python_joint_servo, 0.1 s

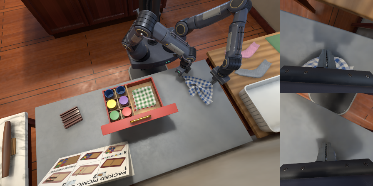R joints -37 42 10 101 -25 56 33, 358 67 843, 0 0 -100, -49 87 0, 2. L joints 27 33 34 95 -43 65 -54, 487 259 843, 1 0 -100, 98 20 1, 2. Torso joints 408. Base. Camera 758 -345 1730, -36 10 -93, 30 95 -2
right.servo_j([-0.643, 0.725, 0.174, 1.761, -0.440, 0.971, 0.584])
right.gripper.move(0.002)
left.servo_j([0.463, 0.578, 0.596, 1.655, -0.745, 1.133, -0.940])
left.gripper.move(0.002)
torso.move(0.408)
base.move(0.000, 0.000, 0.000)

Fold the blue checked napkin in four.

right.servo_j([-0.683, 0.691, 0.164, 1.735, -0.399, 1.029, 0.677])
right.gripper.move(0.000)
left.servo_j([0.448, 0.562, 0.623, 1.614, -0.729, 1.189, -1.013])
left.gripper.move(0.000)
